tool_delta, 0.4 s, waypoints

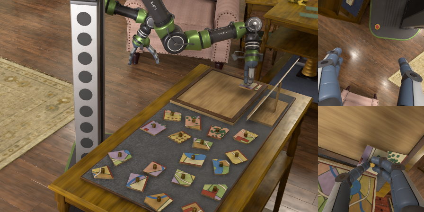R 452 953 1808, 6 100 0, 6 0 100, 3, tips 0 -11 145, 12 9 147, -12 9 147. L -15 1087 2224, 16 99 -1, -99 16 3, 126, tips 0 75 145, 12 -74 147, -12 -74 147. Base. Camera 1826, 3 52 85, 100 -6 0

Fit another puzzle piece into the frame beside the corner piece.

R498508520500507490497t500502500i500499499m500498499 L500500500500500500500 B500500500
